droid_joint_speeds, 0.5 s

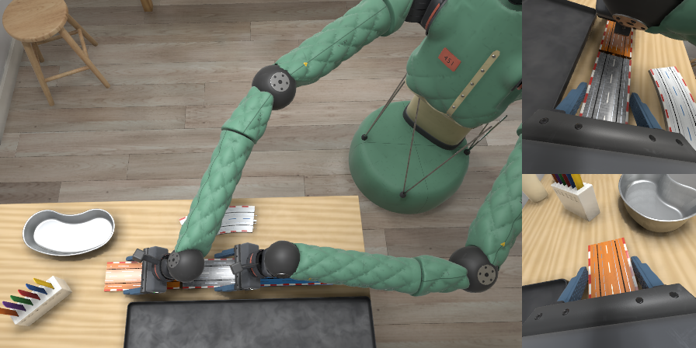R joints 94 11 -115 36 -124 64 85, 1211 -283 15, 58 -57 -58, -70 -72 0, 77. L joints 72 16 -65 74 59 -52 -171, 1040 -115 17, 56 -54 -62, -69 -72 0, 77. Torso joints 442. Camera 1105 113 1163, -28 -28 -92, -69 72 -1

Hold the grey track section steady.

[0.02, 0.02, -0.01, 0.09, -0.02, 0.04, 0.05, 0.39, 0.00, -0.01, 0.00, -0.02, 0.00, 0.00, -0.01, 0.39, 0.000]
